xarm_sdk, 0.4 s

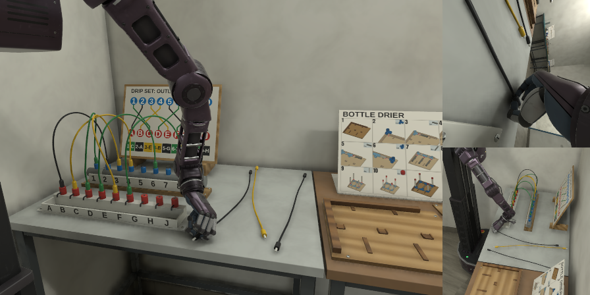R 275 -242 0, -53 11 -84, -21 -98 0, 3, tips 14 27 89, 15 49 91, 5 36 61, -8 34 54, -18 33 49. Base. Camera -296 -534 420, 90 35 -27, 36 -93 -1
arm.set_servo_cartesian([275.3, -241.9, 0.4, 179.8, 32.8, -12.5])
arm.set_gripper_position(28)
arm.move_thumb(14.5, 27.3, 89.3)
arm.move_index(15.4, 48.8, 90.7)
arm.move_middle(5.2, 36.3, 60.8)
arm.move_ring(-7.9, 33.9, 54.2)
arm.move_little(-17.8, 32.5, 49.2)
base.move(0.0, 0.0, 0.0)

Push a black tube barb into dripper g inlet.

arm.set_servo_cartesian([275.1, -241.7, 0.2, 179.8, 32.8, -12.5])
arm.set_gripper_position(0)
arm.move_thumb(14.7, 31.7, 88.3)
arm.move_index(16.5, 43.7, 88.6)
arm.move_middle(5.2, 36.4, 56.4)
arm.move_ring(-7.9, 33.8, 50.7)
arm.move_little(-17.1, 33.1, 46.2)
base.move(0.0, 0.1, 0.0)
